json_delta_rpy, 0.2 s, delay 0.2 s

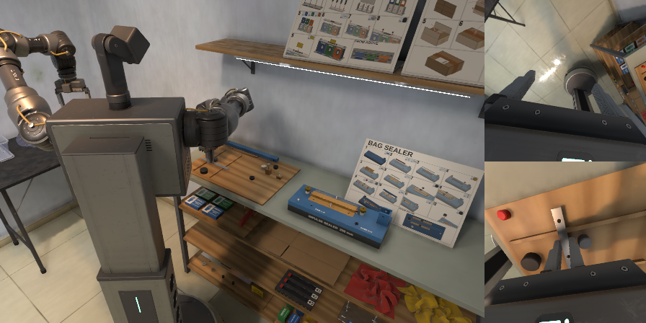R 582 -203 31, 0 0 -100, 78 -62 0, 15. L 534 381 358, 0 0 -100, 0 -100 0, 110. Base. Camera -819 -331 864, 86 -2 -52, -3 -100 -1

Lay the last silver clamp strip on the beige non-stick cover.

{"right": {"position": {"x": -24.0, "y": -28.4, "z": 12.9}, "grip": 0.09}}
